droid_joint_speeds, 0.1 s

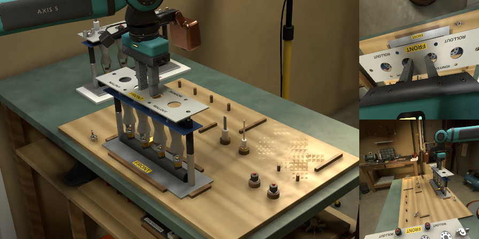R joints 4 -2 91 0 91 -18, 637 -42 1064, 0 0 -100, -24 97 0, 30. Camera 218 -1101 1608, 37 79 -48, 89 -44 -5

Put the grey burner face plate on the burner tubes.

[0.01, 0.00, 0.03, 0.00, -0.03, -0.01, 1.00]
